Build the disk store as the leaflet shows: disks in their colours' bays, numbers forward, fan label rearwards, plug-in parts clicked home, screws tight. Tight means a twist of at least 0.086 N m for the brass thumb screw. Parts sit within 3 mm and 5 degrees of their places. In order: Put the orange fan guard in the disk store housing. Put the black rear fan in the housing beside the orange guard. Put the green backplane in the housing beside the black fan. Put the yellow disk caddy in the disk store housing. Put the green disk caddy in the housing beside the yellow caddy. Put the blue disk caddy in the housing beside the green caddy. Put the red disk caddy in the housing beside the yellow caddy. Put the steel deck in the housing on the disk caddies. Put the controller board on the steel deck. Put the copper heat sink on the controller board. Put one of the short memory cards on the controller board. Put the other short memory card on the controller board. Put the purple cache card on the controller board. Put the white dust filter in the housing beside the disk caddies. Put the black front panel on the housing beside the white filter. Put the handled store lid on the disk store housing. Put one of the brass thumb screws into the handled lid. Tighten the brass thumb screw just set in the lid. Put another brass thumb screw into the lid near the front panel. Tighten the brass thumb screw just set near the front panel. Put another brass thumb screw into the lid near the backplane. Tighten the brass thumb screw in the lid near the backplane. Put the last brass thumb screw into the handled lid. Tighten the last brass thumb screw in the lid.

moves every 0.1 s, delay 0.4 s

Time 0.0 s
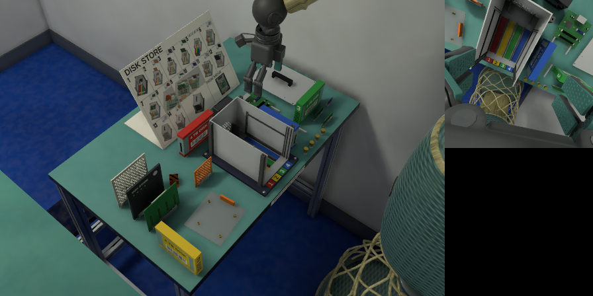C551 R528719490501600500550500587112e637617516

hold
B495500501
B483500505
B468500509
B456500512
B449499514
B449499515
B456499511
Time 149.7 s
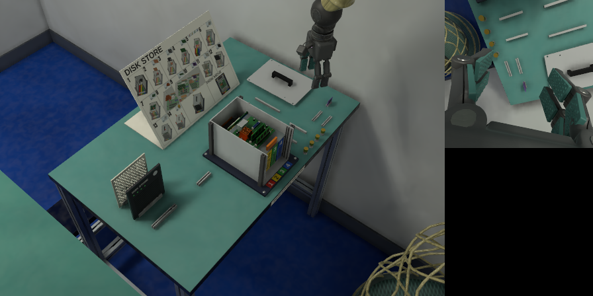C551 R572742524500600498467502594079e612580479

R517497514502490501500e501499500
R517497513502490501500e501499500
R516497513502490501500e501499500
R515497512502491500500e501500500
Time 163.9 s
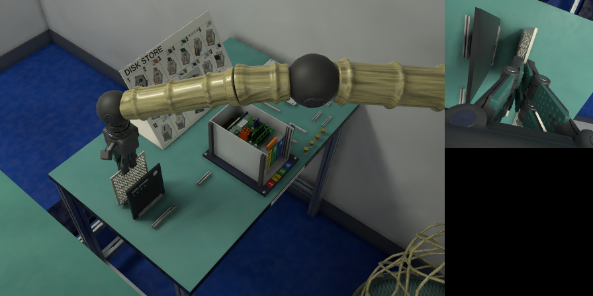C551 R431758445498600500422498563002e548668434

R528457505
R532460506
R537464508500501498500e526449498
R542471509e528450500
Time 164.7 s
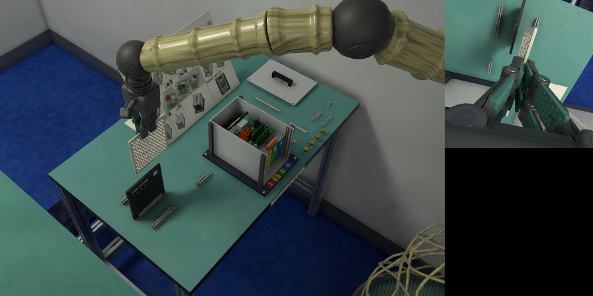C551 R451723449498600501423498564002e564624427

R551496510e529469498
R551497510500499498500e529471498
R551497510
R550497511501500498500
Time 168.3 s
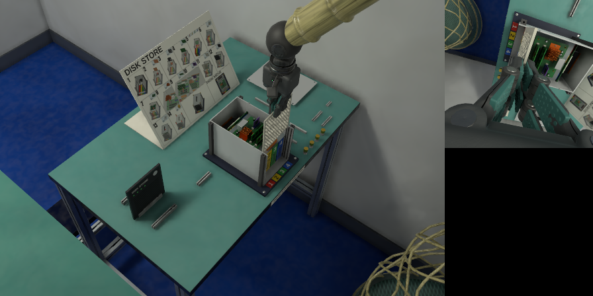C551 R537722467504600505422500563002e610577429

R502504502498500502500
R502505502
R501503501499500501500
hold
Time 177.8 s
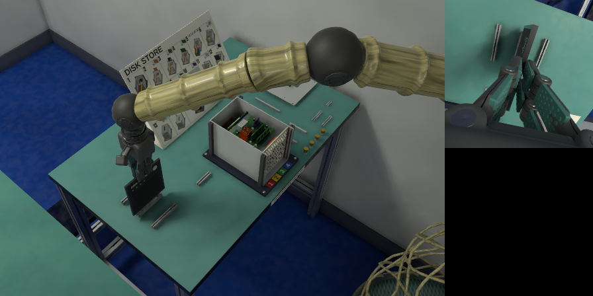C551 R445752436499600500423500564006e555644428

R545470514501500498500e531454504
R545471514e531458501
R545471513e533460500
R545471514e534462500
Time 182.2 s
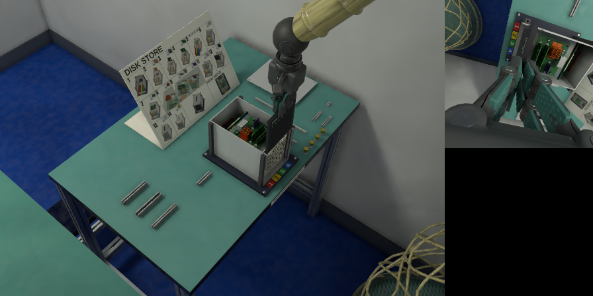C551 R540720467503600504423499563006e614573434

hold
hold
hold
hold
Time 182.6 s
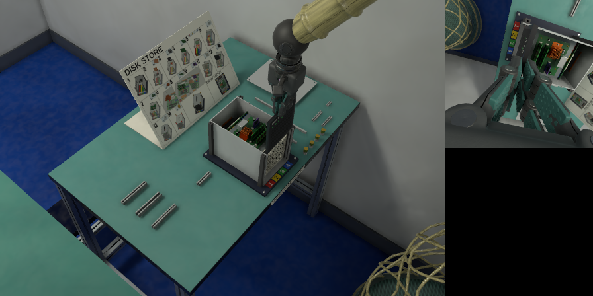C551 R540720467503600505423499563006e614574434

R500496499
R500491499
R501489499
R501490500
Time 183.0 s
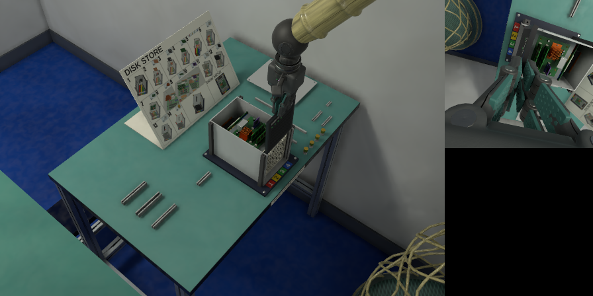C551 R540720466503600504423499563006e614574435

hold
hold
hold
R500499499
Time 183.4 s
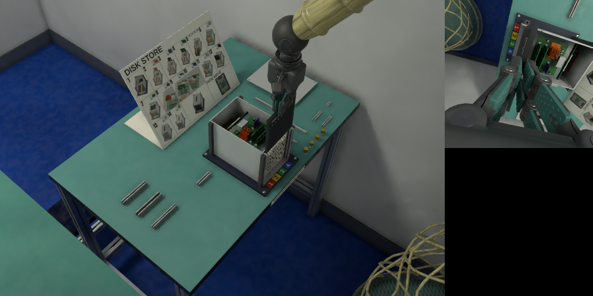C551 R540717466503600504423500563006e616573435

hold
R500501501
R501504502499500501500
R501505502
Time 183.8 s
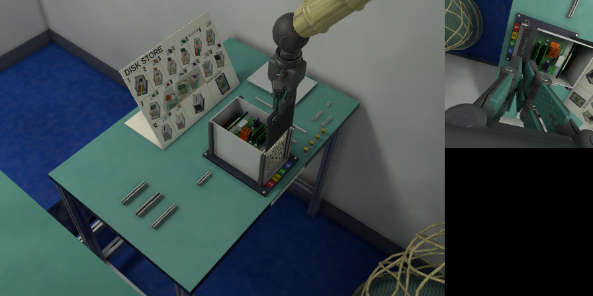C551 R540716466503600504423500563006e617572434

R501505501
R500504499
R499503497
R499503498
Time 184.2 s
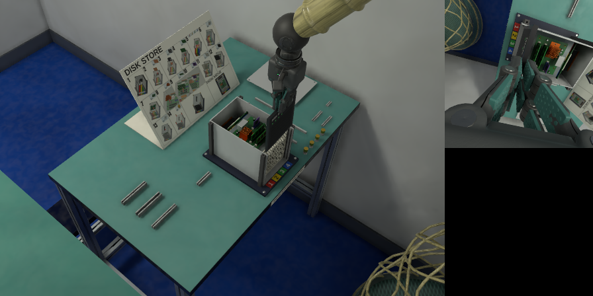C551 R540717467502600504423500563006e617572436

R499504500
R500505501499500501500
R501504501498500502500
R502504502498500502500
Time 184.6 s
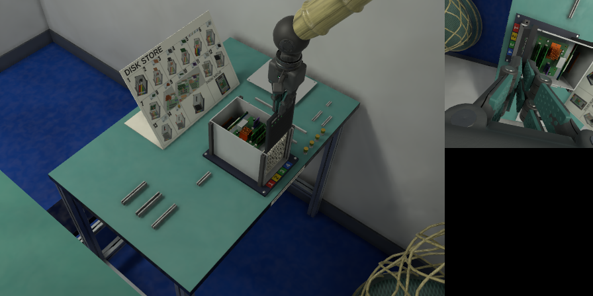C551 R540719467502600503423499563006e615573437

R502503502498500502500
R502504501498500501500
R501504501498500501500
R502504501
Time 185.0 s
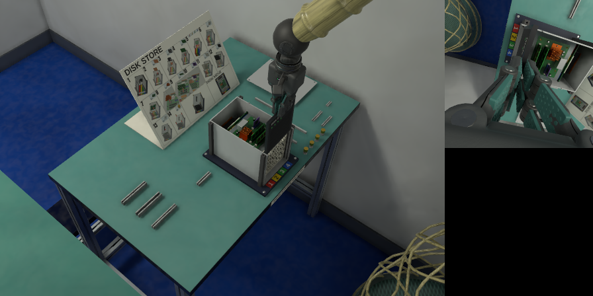C551 R540721467501600502423499563006e614573438

R501502501499500501500
R501501500
hold
hold
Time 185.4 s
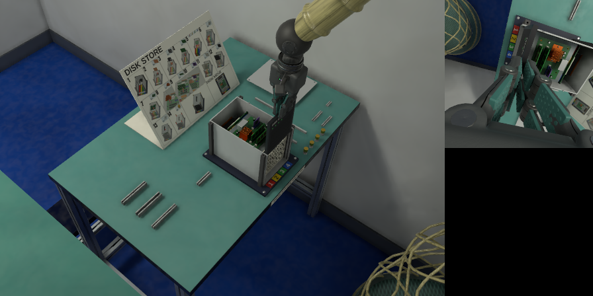C551 R541723468499600500423500563006e614573443

R500508500
R500517500
R500524500
R499527500e480512503
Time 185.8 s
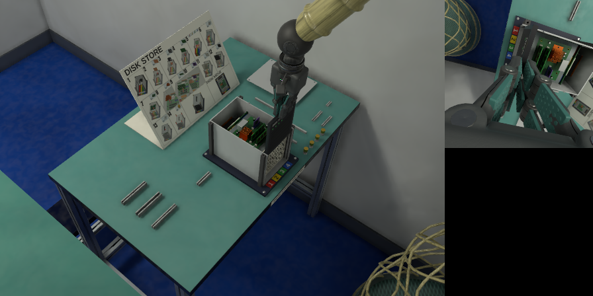C551 R541724468499600499423500563006e614573445

R500528499
R500528499
R500528500
R500528500
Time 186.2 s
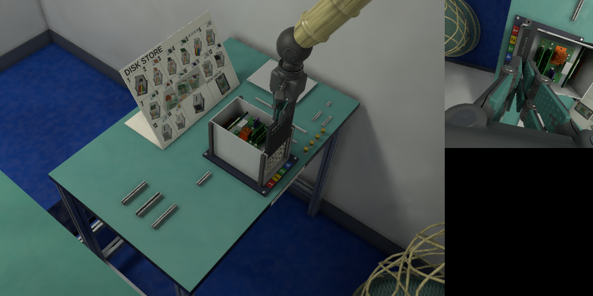C551 R541731468499600499423500563006e610576447

R500526499
R500523499
R501517500
R500511500
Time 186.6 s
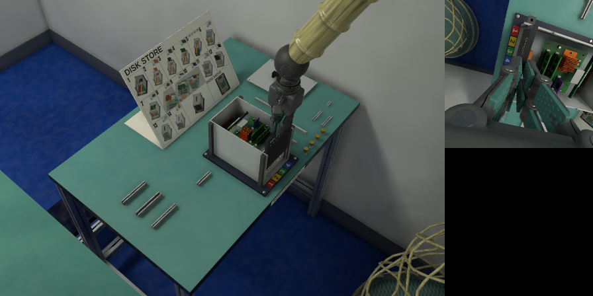C551 R541742468499600499423500563006e600582449

hold
R500502499
hold
hold
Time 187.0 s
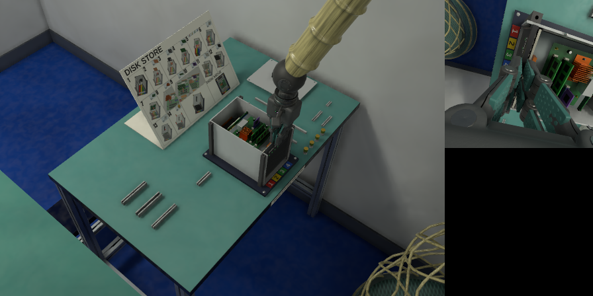C551 R541754468499600499423500563006e593588452

R500500500500500500500
hold
hold
hold
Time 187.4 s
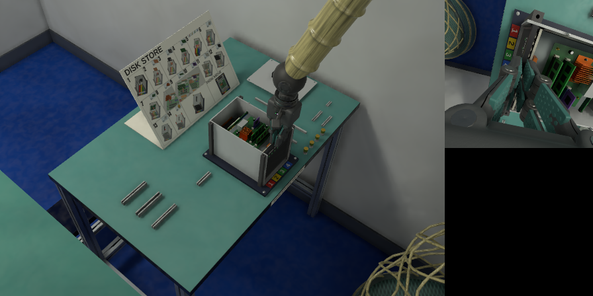C551 R541754468499600499423499563006e592588452

R500500500
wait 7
R500500500500500500513
hold
hold
hold
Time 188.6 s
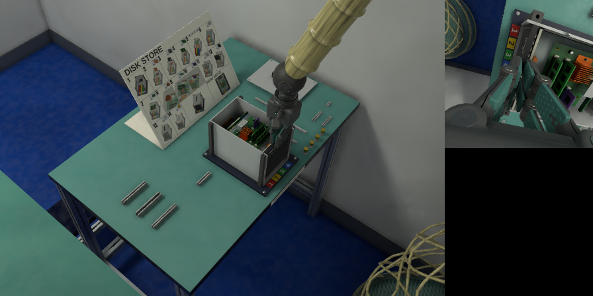C551 R541754468499600500423499563006e593588452

R500499500
R501491499
R501483500499501500521
R502479512500505500500
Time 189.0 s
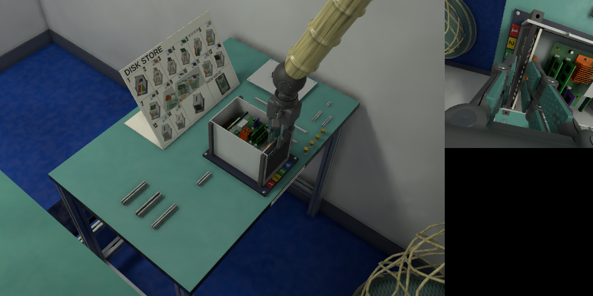C551 R541754468499600500423499563019e592588452

R504480527500511500500
R505488540500517500500
R506496549500521500500
R507501553500522500500e497505518
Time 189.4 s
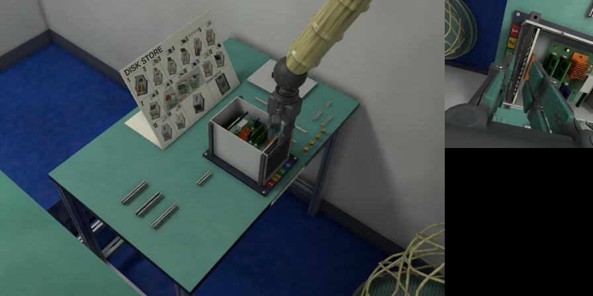C551 R541750469499600499424500565033e595586452

R507502553500522499500
R508506552501522499500
R507513551501521500500
R507519549501521500500
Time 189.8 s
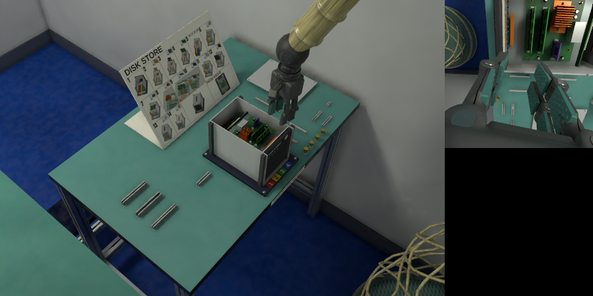C551 R544745487498600499443500582040e599584458

R507523549500520500500
R507524547500520500500e483523527
R507523547501520500500e483524524
R506523547501520499500
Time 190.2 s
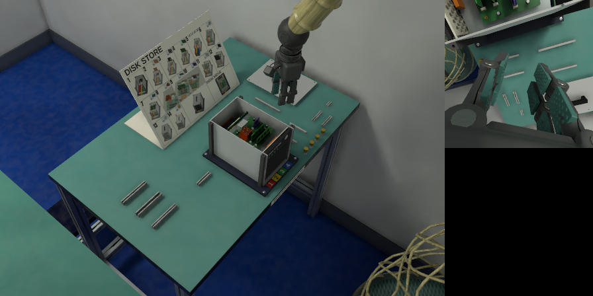C551 R547749510499600500473500596040e596588468

R506523547501520500500
R506524547501520500500
R507523547500520500500
R507523547500520500500e489530526
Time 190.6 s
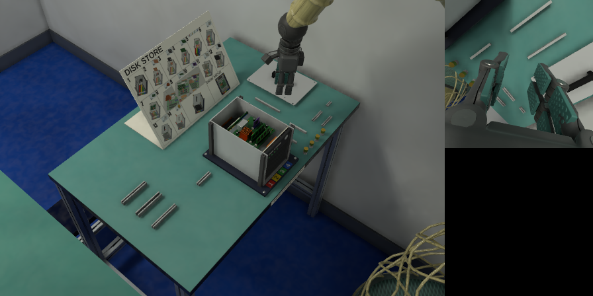C551 R550759531499600500503500600040e590597480

R507523547501520500500
R507522545501519500500
R506520542501518500500
R505516533501514500500
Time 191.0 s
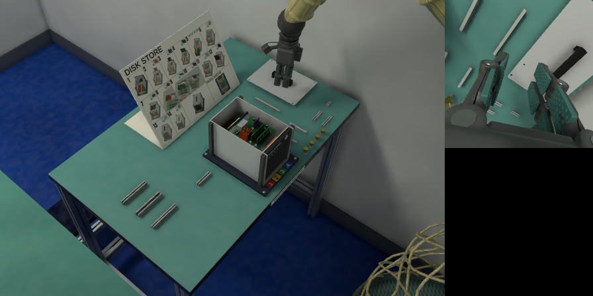C551 R552769550500600500530500595040e585609493

R503510521500509501500
R501504510501505501500
R501500502
hold
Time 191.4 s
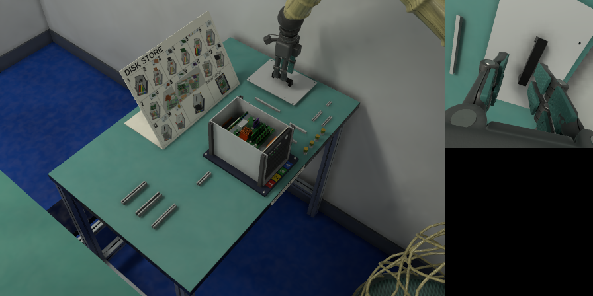C551 R555779572501600500558500581040e581623504

hold
hold
hold
R500508498
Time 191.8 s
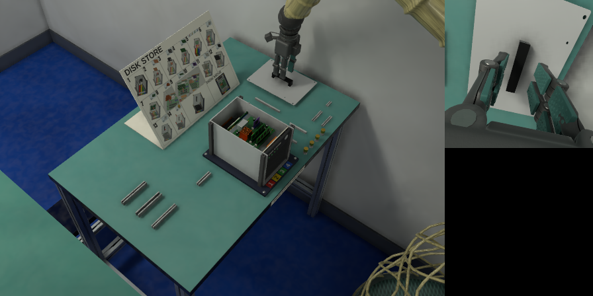C551 R556781576500600501564500577040e580627508

R499516498500500499500
R499519499
R499516499e495512503
R501508498e497507502
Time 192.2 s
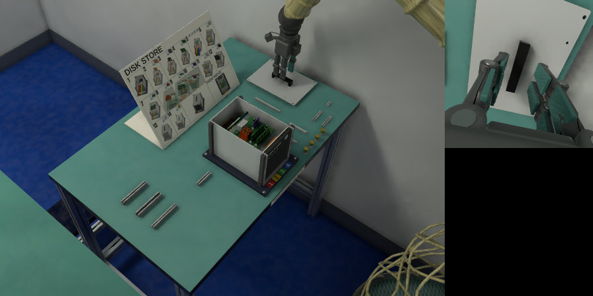C551 R556782576500600501563500577040e580627508

R501501498e499502501
hold
R500499500500499500460
hold
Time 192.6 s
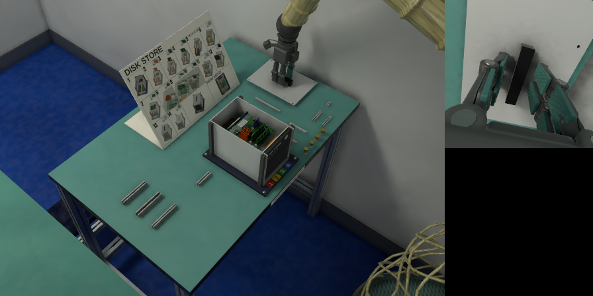C551 R555790575501600500564499577040e578633509

R500500500500500500500
hold
hold
hold
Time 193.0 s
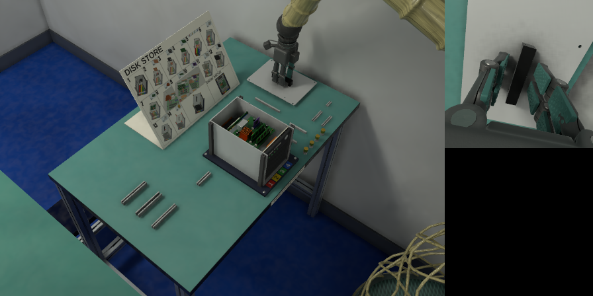C551 R555789575501600500563499578034e578633509

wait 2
R500489499
R500479497
R496469487
R491464475
R487463466e496472462
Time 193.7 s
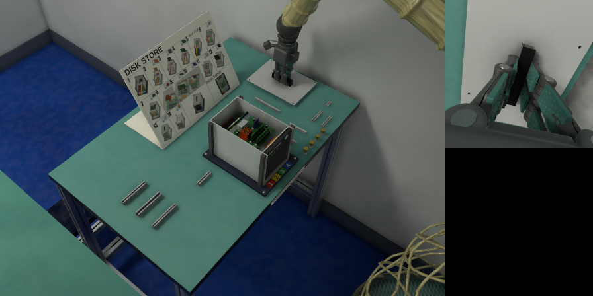C551 R555790575501600500563499578015e578633509

R486466462e496475459
R486467461e498476459
R486467461e500476459
R486467460e501477459
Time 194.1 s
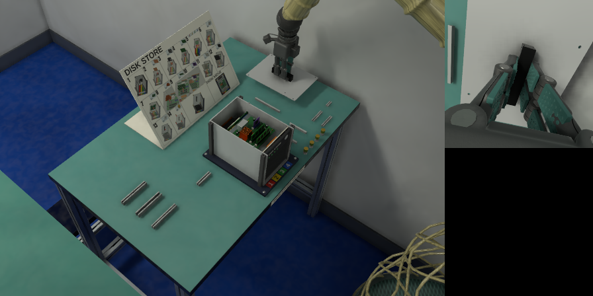C551 R554778570500600500563499578015e579624502

R485468460e502479458
R485467460e503480457
R485468460e505482457
R485468460e506483458
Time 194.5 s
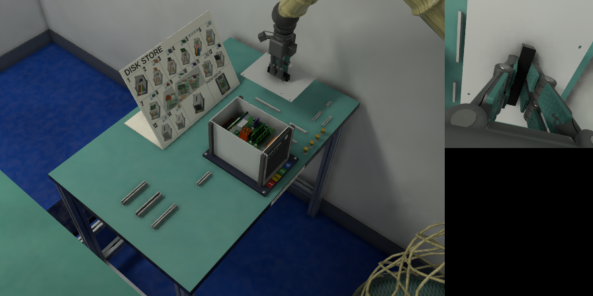C551 R547764554501600501563499578015e578612484

R485472459e506486458
R483480456e504491459
R483491453e500498461
R482497451e499500463
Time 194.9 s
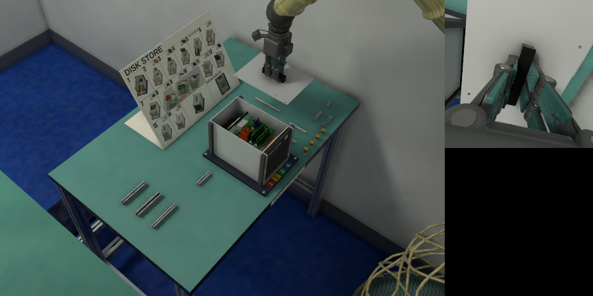C551 R541750536501600501563499578015e580603465

R481499451e499502464
R482499451e500503464
R482499452e504500473
R483502454e506496486
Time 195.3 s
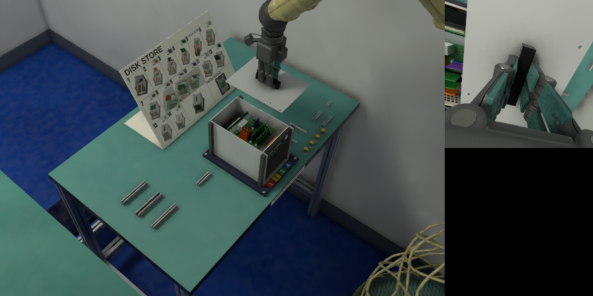C551 R534742517501600501563499578015e581599446

R485506460499500500500e505495499
R491511475e500499505
R496514489
R499509497
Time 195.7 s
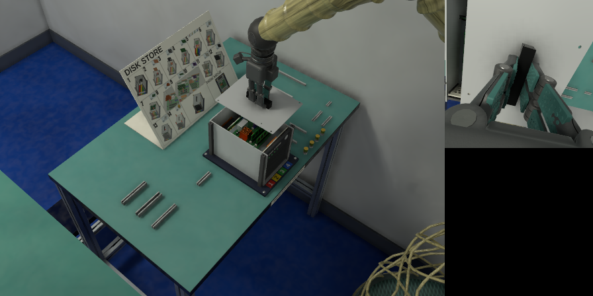C551 R526742496501600501563498577015e581599431

hold
R501499500
hold
hold
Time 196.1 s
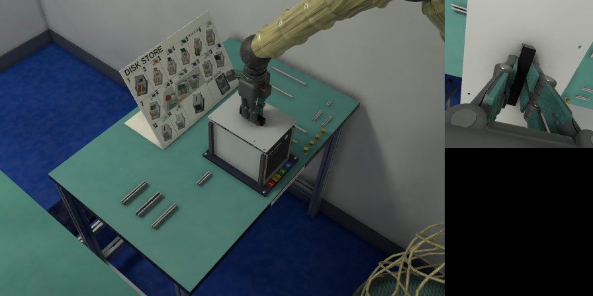C551 R521747484501600501563499577015e581600430

hold
R500500500
R501502500
R500504500
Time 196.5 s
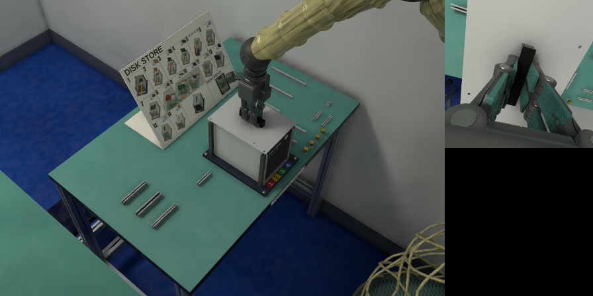C551 R521748484501600500563499578015e581600431

R500505500
R500505499
R500504499
R500504500
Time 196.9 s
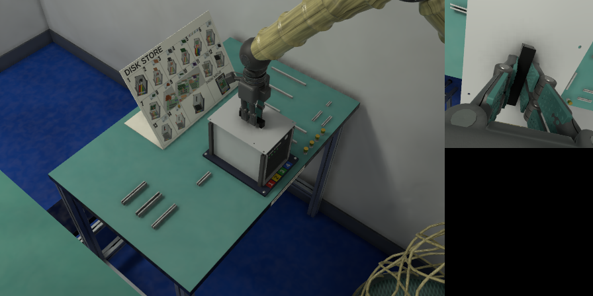C551 R521748484501600500563499578015e581600431

R501504500
hold
hold
R500499500
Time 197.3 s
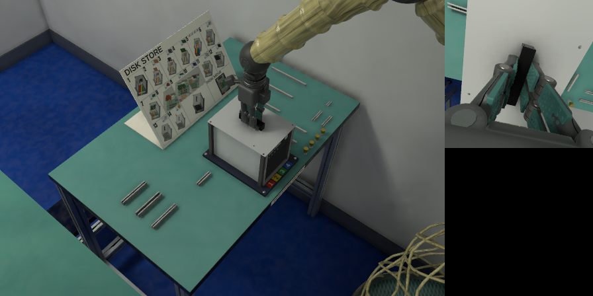C551 R521751484501600500563499578015e579602432

hold
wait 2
R500500499500500500517
hold
hold
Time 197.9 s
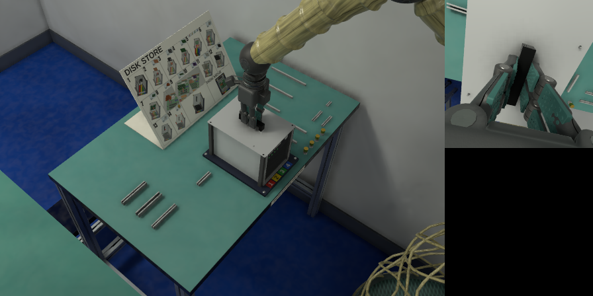C551 R521752484501600500563499578015e579602432

hold
R500498500
R501491500
R501482500500499500500
R504473500500496500500
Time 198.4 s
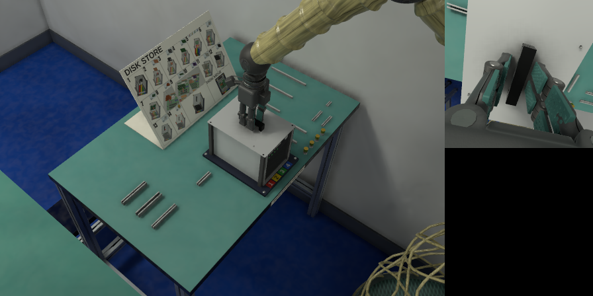C551 R521752484501600500563499578032e579602432

R509469500500492500500
R518479501500484500500
R525493502500477500500
R528500503500473500500e518482523
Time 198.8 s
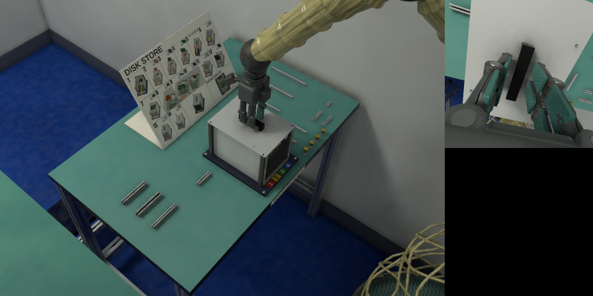C551 R521748484501600500563499578032e581600432

R529501504500472500500
R529502503500473500500
R529503502500473499500
R529504503500473499500
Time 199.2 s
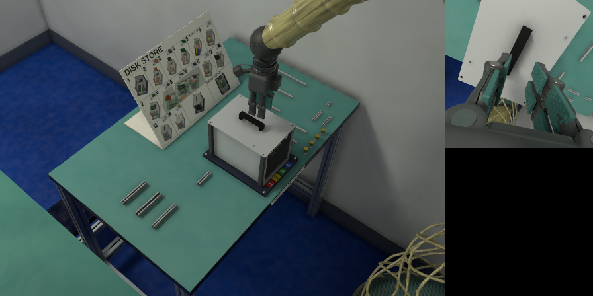C551 R528739485500600501543499590032e590590435

R529506503500473500500
R529508502500473500500
R529509503500473500500
R528515503500473500500
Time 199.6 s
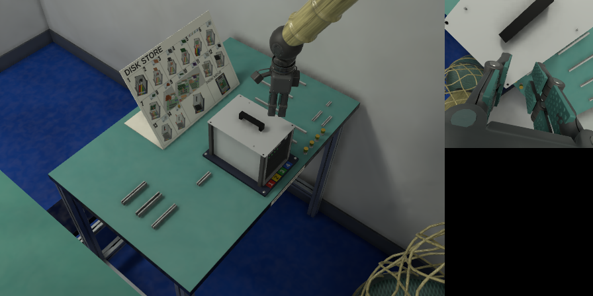C551 R541740486500600500503500600032e598583447

R527522502500474500500
R524533502500477499500
R521543502500481499500
R516549501500485500500
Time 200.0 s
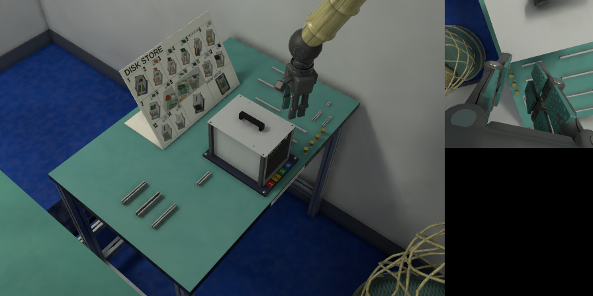C551 R554743487500600500462500593032e605580461

R512549501500488500500
R509547501501492500500
R506543500501495500500
R502533500
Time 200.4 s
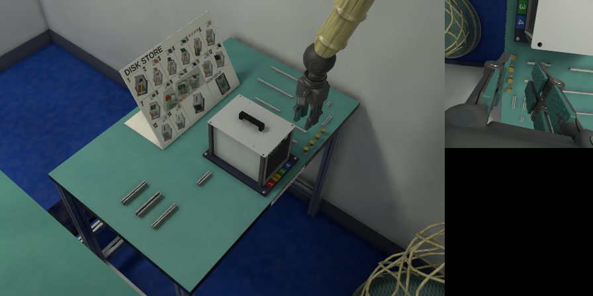C551 R564755488500600500435500576032e601586475

R500522500
R501510500
hold
hold
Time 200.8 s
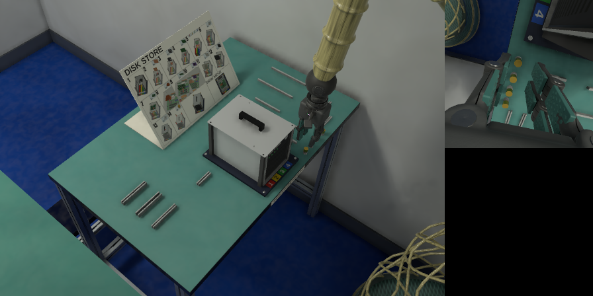C551 R569778489501600500423500563032e587601482

hold
R500507499
R500514499
R500515499
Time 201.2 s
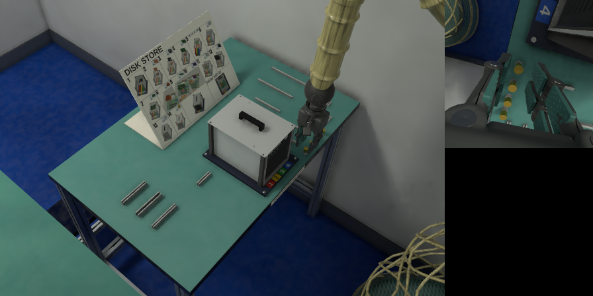C551 R569784489500600500423500563032e582607484

R500512500
R501507500
hold
hold
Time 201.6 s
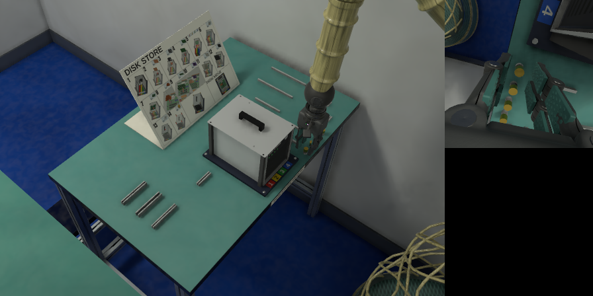C551 R569786489500600500423500563032e580609484

R500499500499500500468
hold
hold
R500500499
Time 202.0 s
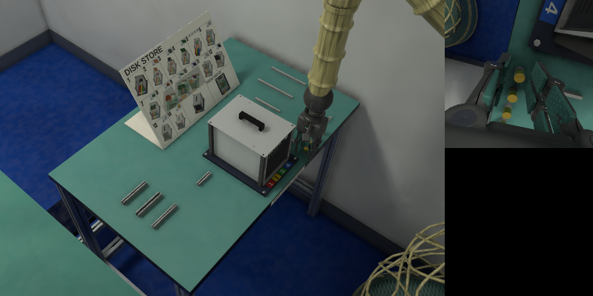C551 R569791489500600500423500563032e578613485

hold
hold
R500490499
R500478499
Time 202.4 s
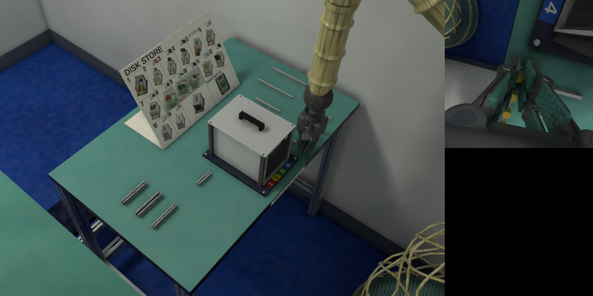C551 R569790489500600499423501563010e579612486

R500463499
R499454500
R496449500500501500500e534458482
R492449499500503500500e535460478
